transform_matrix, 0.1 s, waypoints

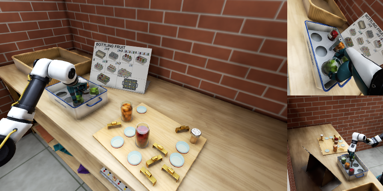R 596 -342 96, 1 1 -100, 92 38 1, 48, tips 15 15 124, 24 79 125, 7 78 125, -10 43 56, -22 42 51. Base. Camera 112 -816 525, 80 20 -56, 27 -96 4
matrix: -0.381 0.925 0.008 0.596 0.925 0.381 0.013 -0.342 0.009 0.012 -1.000 0.096; gripper: 0.048; thumb: 0.015 0.015 0.124; index: 0.024 0.079 0.125; middle: 0.007 0.078 0.125; ring: -0.010 0.043 0.056; little: -0.022 0.042 0.051
base: 0.000 0.000 0.000

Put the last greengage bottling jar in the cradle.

matrix: -0.381 0.925 0.008 0.596 0.925 0.381 0.013 -0.342 0.009 0.012 -1.000 0.098; gripper: 0.034; thumb: 0.017 0.038 0.120; index: 0.023 0.066 0.123; middle: 0.006 0.066 0.122; little: -0.021 0.041 0.051
base: 0.000 0.001 -0.001
